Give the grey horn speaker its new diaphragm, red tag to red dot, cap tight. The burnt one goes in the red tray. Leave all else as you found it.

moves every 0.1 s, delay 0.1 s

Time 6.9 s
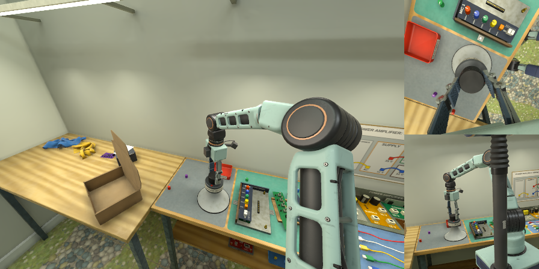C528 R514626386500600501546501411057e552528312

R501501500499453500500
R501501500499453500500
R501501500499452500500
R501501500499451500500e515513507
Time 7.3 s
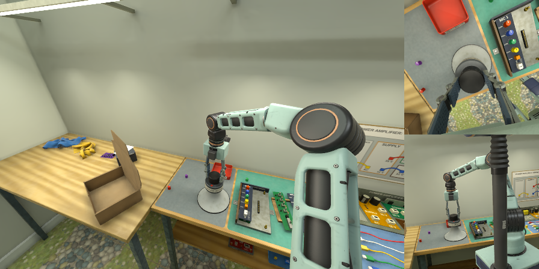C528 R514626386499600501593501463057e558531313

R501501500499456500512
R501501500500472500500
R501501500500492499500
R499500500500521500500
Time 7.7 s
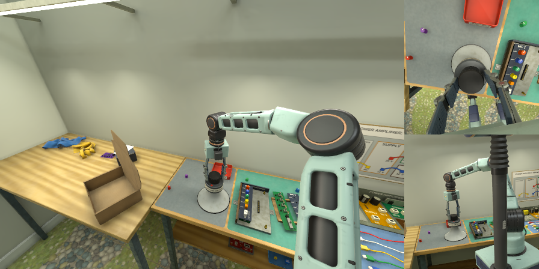C528 R514626386500600500599500514069e563535315

R499500500500544500500
R500500500500554500500
R500499500500556500500
R500499500500555499500
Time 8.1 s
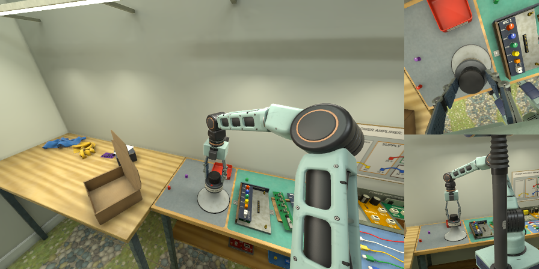C528 R514626386500600500588500452069e558532314

R499500500500554499500
R499500500500555500500e488493496
R500500500501556500500
R501500500500555499500
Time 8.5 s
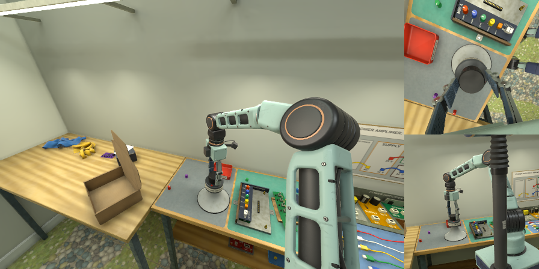C528 R514626386500600500523500403069e552528312

R499499499500554499500
R500499500500554500500
R500500500500555500500
R500500500500555499500
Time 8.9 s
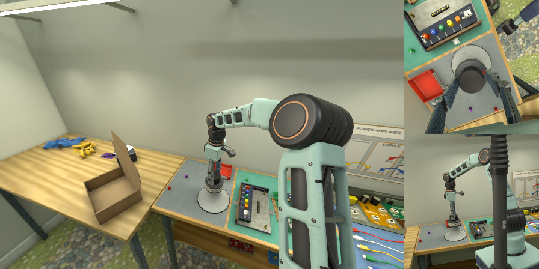C528 R514626386500600500444500417069e545525310

R499500500500556499500
R500500500501554500500
R501500500501555500500e491497497
R500500500500555499500
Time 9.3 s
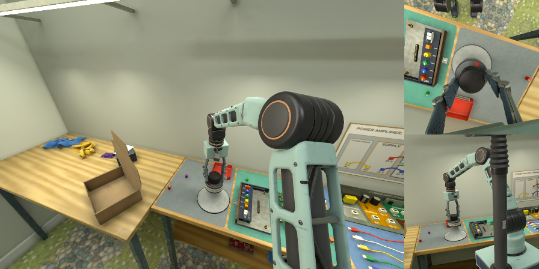C528 R514626386500600500401500487069e539523309

R499500500500554499500
R499500500500555500500
R500499500501556500500
R500499500501555499500
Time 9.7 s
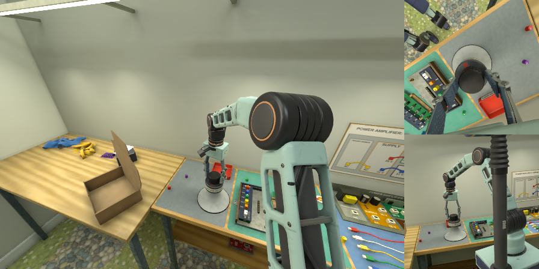C528 R514626386500600500424500564069e534523308

R500500499500555499500
R500500500500555500500
R500500500500555500500
R500500500501556500500
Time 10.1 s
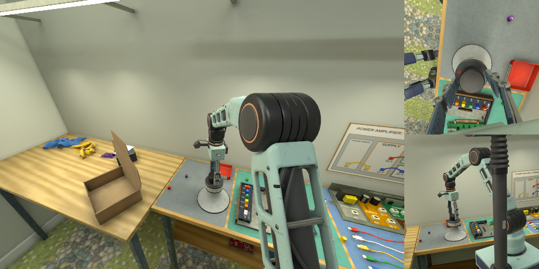C528 R514625386500600500496500600069e529522307

R500500500501555499500e492500498
R500500500500554499500
R500500500500552500476
R499500500500532500500
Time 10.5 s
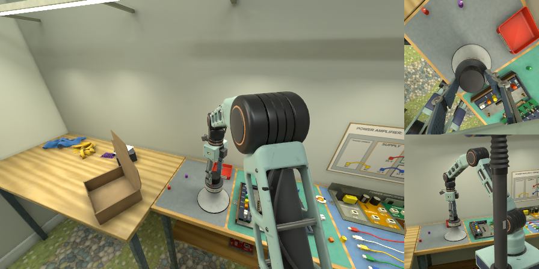C528 R514625386500600500571500571069e525522306

R500500500500513500500
R500500500
hold
hold
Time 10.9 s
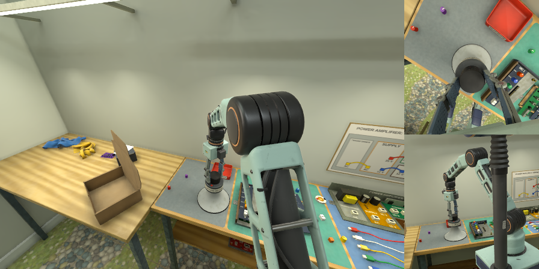C528 R514625386500600500584500555057e523522306

hold
hold
hold
R499500499500477500500
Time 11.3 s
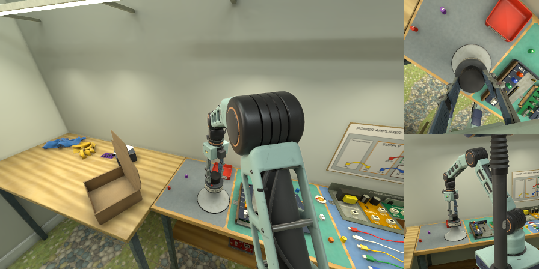C528 R514625386500600500584500555056e523522306

R499500499500453500500
R500500500500445500500
R500500500499444501500
R500500500499443501500
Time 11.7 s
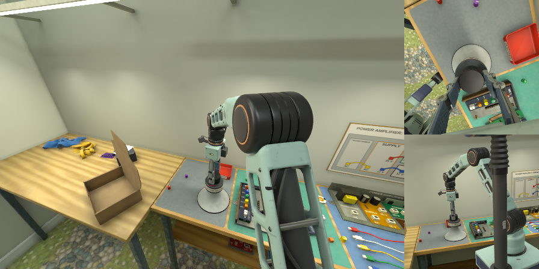C528 R514625386500600500533500594056e526522306

R500500500499445501500
R500501500499445501500
R500501500499445500500
R500501500499445500500
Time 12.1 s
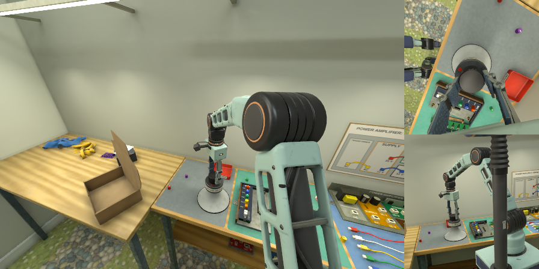C528 R514625386500600501452499588056e530522307

R500501500499445500500e515503505
R500501500498446500500
R500501500498446500500
R500501500499444500500
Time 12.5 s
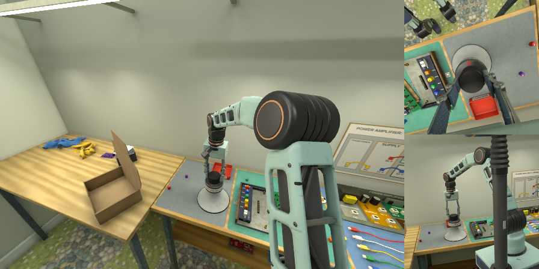C528 R514625386500600500403499523056e536523308

R500501500499445500500
R500501500499444500500
R500501500500445500500
R500501500500446500500
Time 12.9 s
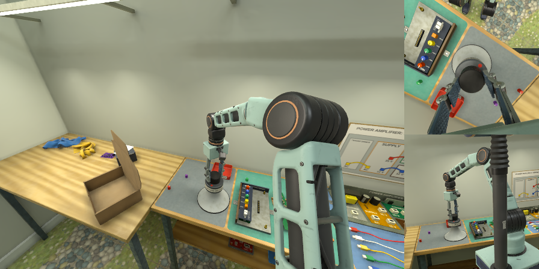C528 R514625386500600500417500444056e541524309

R500501500499444500500
R500502500499444500500
R500502500499446500500e517507505
R501502500499445500500
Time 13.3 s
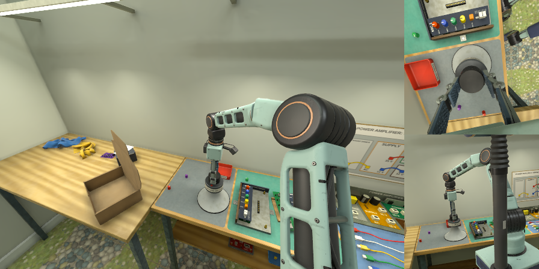C528 R514625386500600500486500401056e546525310

R501502500499444501500
R501502500499444500500
R501502500499446500500
R501502500499445500500
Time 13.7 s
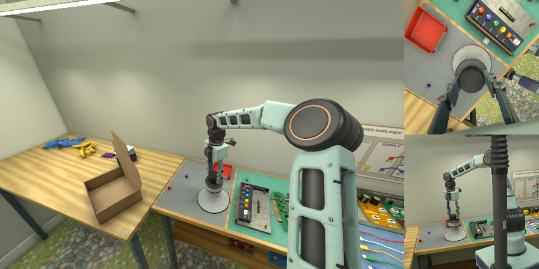C528 R514625386500600501565501424056e553528312

R501502500499445500500
R501502500499444500500e517514509
R501502500499449500512
R501502500499469500500
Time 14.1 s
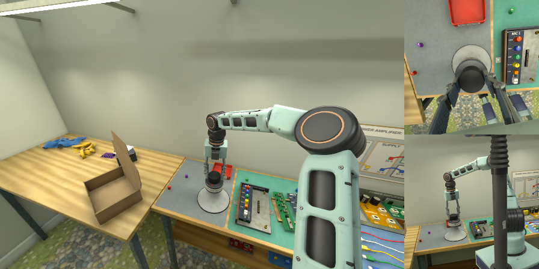C528 R514625386499600501600501496056e560533314

R501502500499491499500
R500501500500521500500
R499500500500544500500
R500500500500554500500
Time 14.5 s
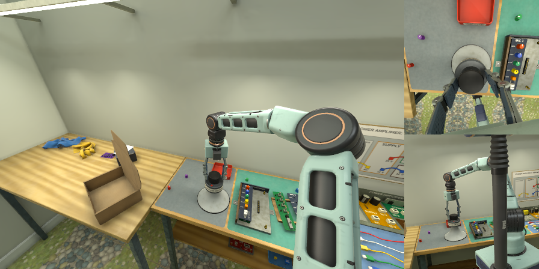C528 R514626386500600500600500491069e561534315

R500500501500554500500
R500499500500554499500
R499499500500556499500
R499500500500555500500
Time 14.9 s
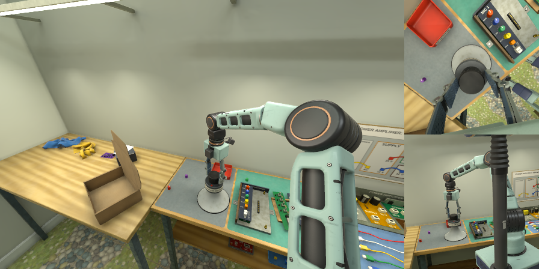C528 R514625386500600500561500421069e554529313

R501500500500556500500e489494496
R500500500500554499500
R500500500500554499500
R499499500501555499500
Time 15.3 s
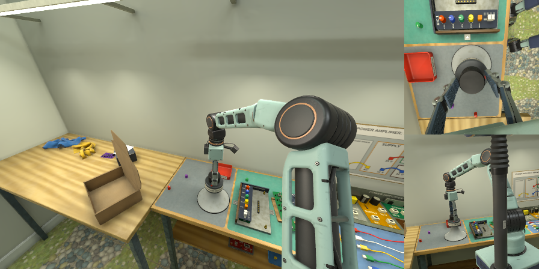C528 R514626386500600500483500401068e548527311

R500499499501556500500
R500500499500555500500
R500501500500554500500
R500500501500555499500
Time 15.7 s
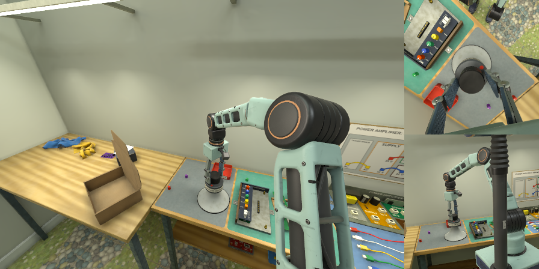C528 R514625386500600500415500447069e542524309

R500499500500556499500
R500500500500555500500
R500500500501556500500e492498497
R500500500501554499500
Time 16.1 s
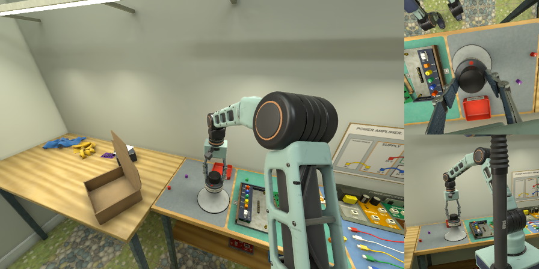C528 R514625386500600500404500528069e536523308

R499500499500555499500
R499500500500554500500
R500499500501554500500
R500499500501555500500
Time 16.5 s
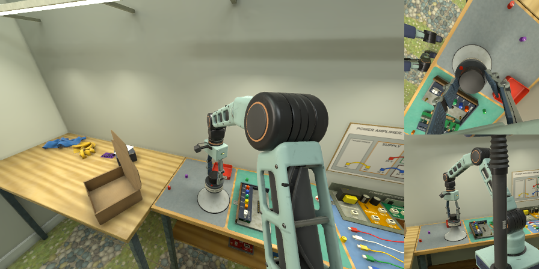C528 R514625386500600500456500590069e532522307

R500500500500555500500
R500501500500555500500
R500500500500554499500
R500499499500555499500
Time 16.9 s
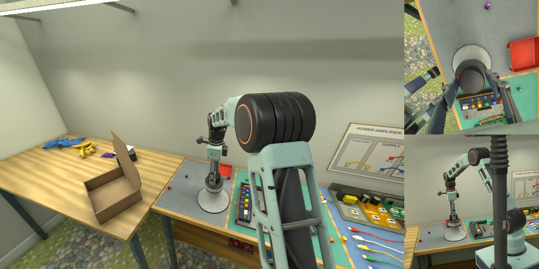C528 R514625386500600500537500593068e527522306

R500500500500551500476
R500501500500533500500
R500500500500512500500
hold
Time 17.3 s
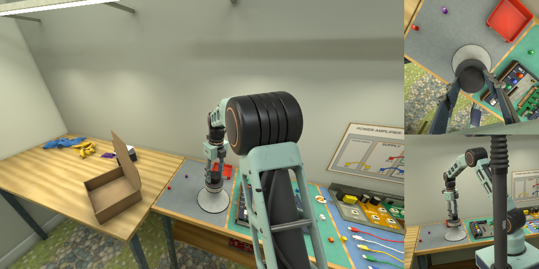C528 R514625386500600500583500555058e522522306

hold
R499500499500477500500
R499500499500453500500
R500500500500445500500e515499502
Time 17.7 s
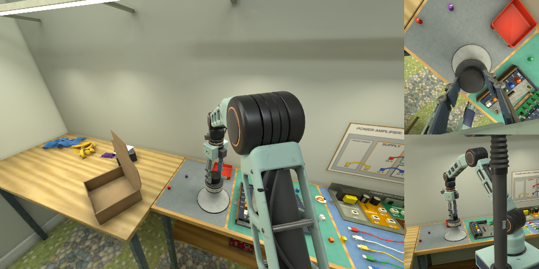C528 R514625386500600500569500573057e523522306

R500500500500445500500
R500500500499444501500
R500500500499444501500
R500501500499445501500
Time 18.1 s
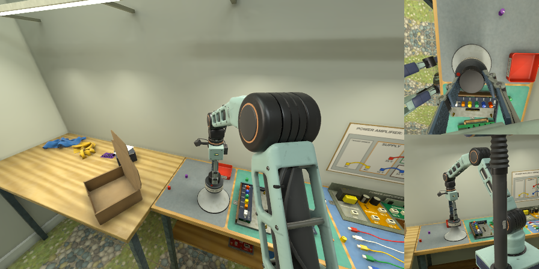C528 R514625386500600500491500600057e529522307

R500501500499445500500
R500501500499444500500
R500501500499445500500
R500501500499445500500
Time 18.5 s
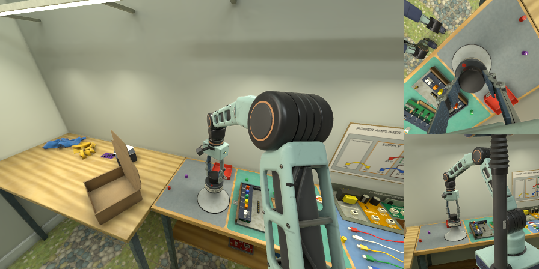C528 R514625386500600501421500561057e533522307

R500501500499444500500
R500501500499444500500
R500501500499445500500e515504504
R500501500499445500500
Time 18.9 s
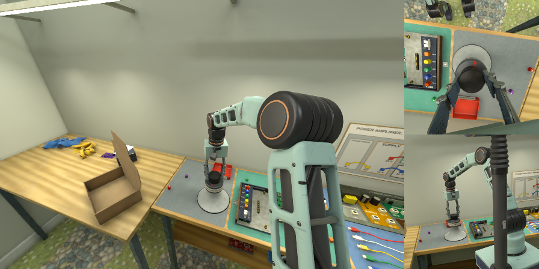C528 R514625386500600500402500482057e538523308

R500501500499445500500
R500501500500445500500
R500501500500444501500
R500501500499446501500
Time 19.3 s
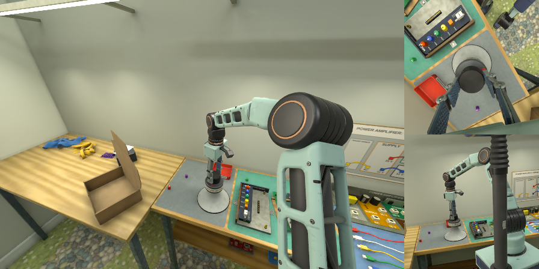C528 R514625386500600500448500415057e544524310

R500502500499445500500
R500502500499444500500
R501502500499444501500e518509506
R501502500499444501500
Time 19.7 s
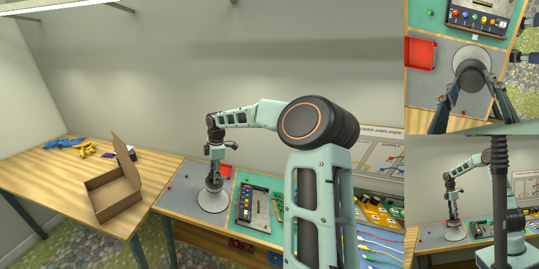C528 R514625386500600501528501404057e549526311

R501502500499446500500
R501502500499445500500
R501502500499446500500
R501502500499445500500e517513508
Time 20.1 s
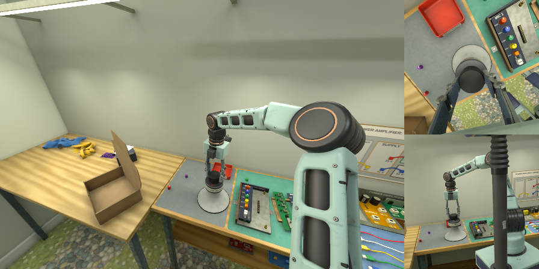C528 R514624386499600500590501456057e557530313

R501502500500449500512
R501502500500467500500
R501502500499492499500
R499501500500521499500
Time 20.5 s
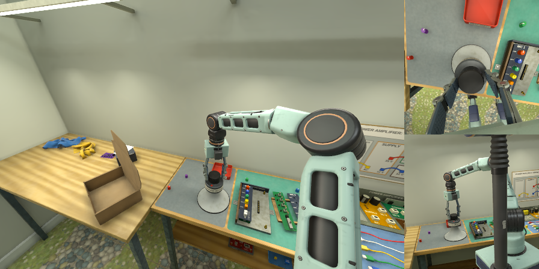C528 R514625386500600500599500514069e562534315

R499500500500543500500
R500499500500553500500
R500499500500554500500
R500500500500556500500
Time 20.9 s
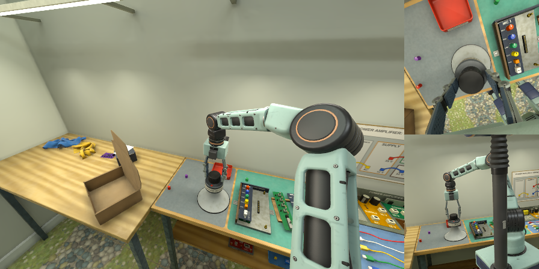C528 R514625386500600500589500454069e558531314

R500500500501556499500
R500500500500554499500e487493496
R499499500500555500500
R500500500500555500500
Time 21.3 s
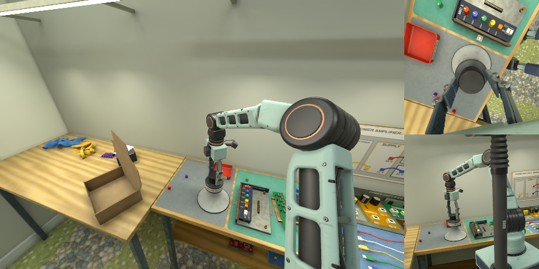C528 R514625386500600500525500403069e551528312

R500500500500555499500
R500500500500555499500
R500499500501554500500
R500499500501554500500
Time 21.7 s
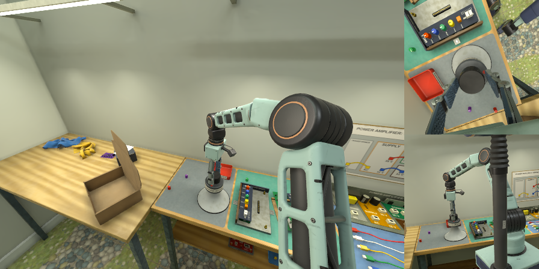C528 R514625386500600500445500416069e545525310

R500500499500555499500
R499500500500556499500e490499499
R499500500500554500500
R500500500500555500500
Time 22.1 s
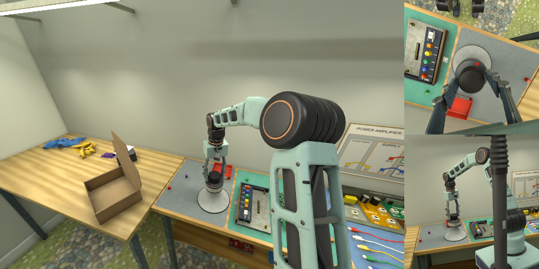C528 R514625386500600500401500484069e540523309

R500500500500555500500
R500500500501555499500
R500500500501555499500
R499499500500555500500
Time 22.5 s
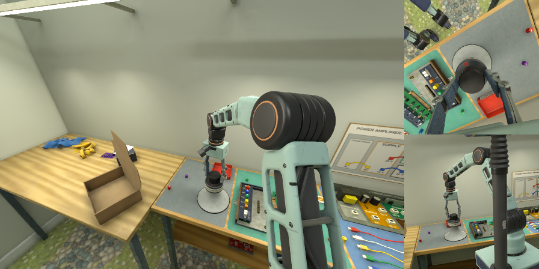C528 R514625386500600500421500562069e535523308

R500500500500555500500
R501500500500554500500
R500500500500554499500
R500500500500555499500
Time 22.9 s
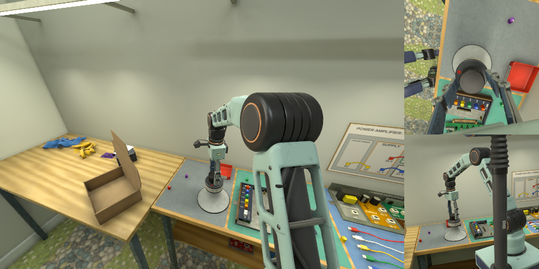C528 R514625386500600500493500600069e529522307

R499500500501555499500
R500500500501554500500
R500500500501551500476
R500500500500532500500
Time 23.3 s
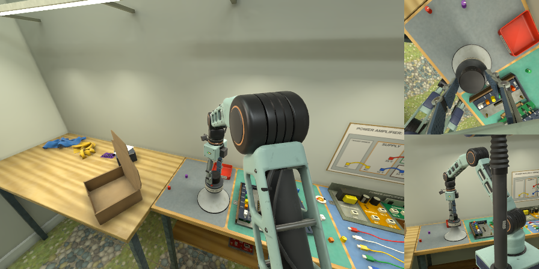C528 R514625386500600500568500573069e524522306

R500500499500512500500
hold
hold
hold
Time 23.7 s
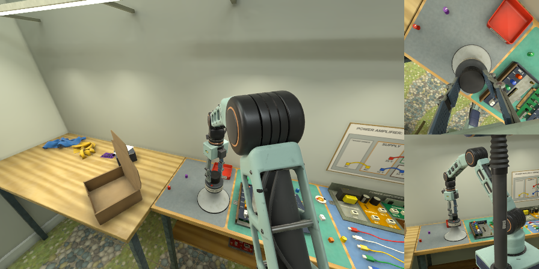C528 R514625386499600501581500558057e522522305

hold
R500500499499477500500
R500500499499455500500e512500503
R500500499499447500500
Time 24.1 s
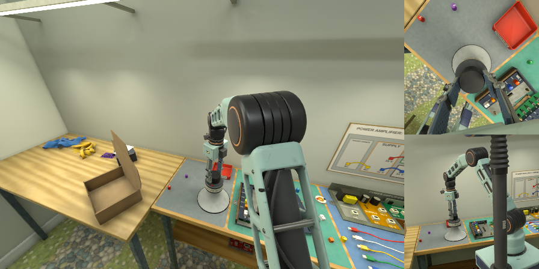C528 R514625386500600500566500575056e523522306

R500500499499445500500
R500500499499446500500
R500500500499446500500
R501500500499446500500
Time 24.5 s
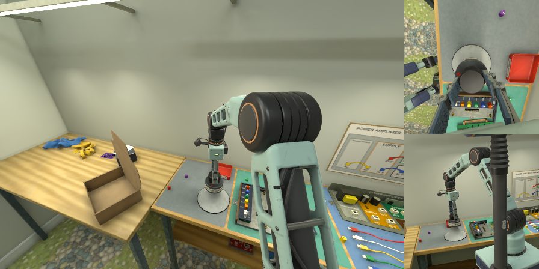C528 R514625386500600501490499599056e528522306

R501500500499447500500
R501501500499446500500
R500501500499445500500
R500501500499446500500
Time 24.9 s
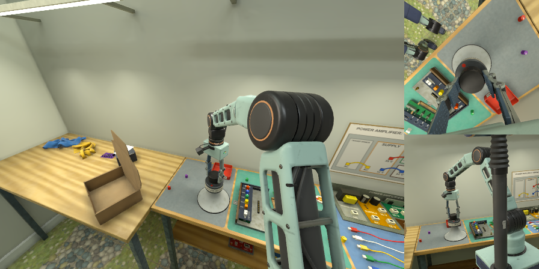C528 R514625386500600501421499561056e533522307

R500501501499447500500e514504505
R500501501499446500500
R500501501499446500500
R500501501500447500500
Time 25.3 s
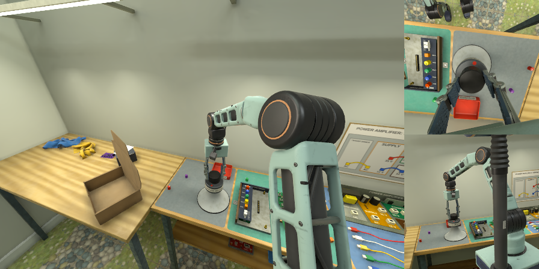C528 R514624386499600500401499485056e539523308

R500501501500446500500
R500501501500447500500
R500501501500447500500
R500501501500446500500
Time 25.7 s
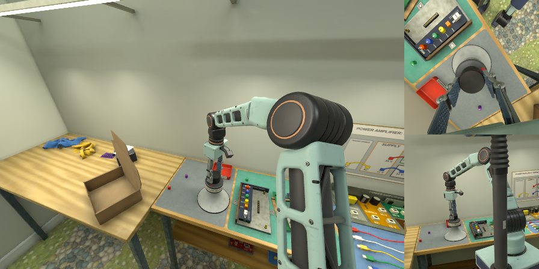C528 R514624386500600500443500418056e543524309

R500501501500446500500e516507505
R500501500499446500500
R500501500499447500500
R500501500499446500500
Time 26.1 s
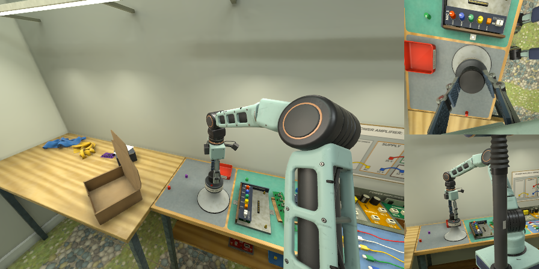C528 R514624386500600500520500402056e550526311

R500501500499446500500
R500501500499447500500
R500501500499448500500
R500501500499458500500
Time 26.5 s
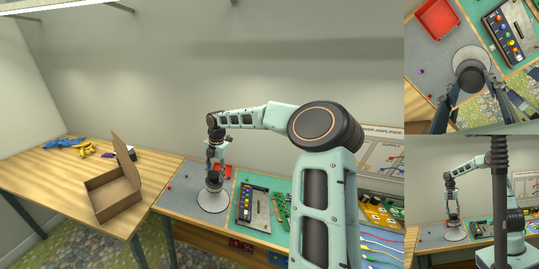C528 R514624386500600500585500447056e555529313

R500501500500469500500e512508504
R500499500500483500500
R500496499
hold
